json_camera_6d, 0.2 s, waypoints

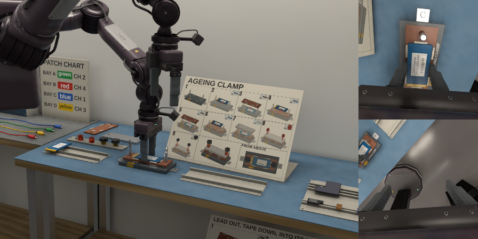R -40 -60 1164, -4 96 27, 45 26 -86, 110. L -102 116 1488, -3 96 27, -39 23 -89, 43. Base. Camera 549, 4 -96 -27
{"right": {"position": [-0.040, -0.060, 1.164], "rotation": [0.894, -0.085, 0.439, 0.445, 0.256, -0.858], "gripper": 0.110}, "left": {"position": [-0.102, 0.116, 1.488], "rotation": [0.920, 0.135, -0.369, -0.391, 0.231, -0.891], "gripper": 0.043}, "base": [0.000, 0.000, 0.000]}

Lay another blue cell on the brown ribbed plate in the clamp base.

{"right": {"position": [-0.040, -0.060, 1.164], "rotation": [0.894, -0.086, 0.439, 0.445, 0.255, -0.858], "gripper": 0.110}, "left": {"position": [-0.102, 0.116, 1.488], "rotation": [0.920, 0.134, -0.369, -0.392, 0.231, -0.891], "gripper": 0.054}, "base": [0.000, 0.000, 0.000]}
